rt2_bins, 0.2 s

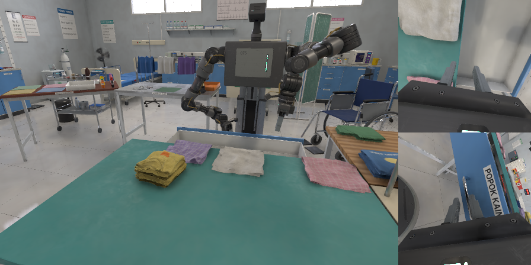R 183 -79 682, 71 59 -39, 48 0 88, 24. L 534 154 910, 8 -15 -99, -99 7 -9, 40. Base. Camera 1576 63 1277, -89 -25 -37, -27 96 0

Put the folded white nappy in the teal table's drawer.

0 124 123 134 127 128 128 193 128 128 128 128 128 128 162 128 128 128
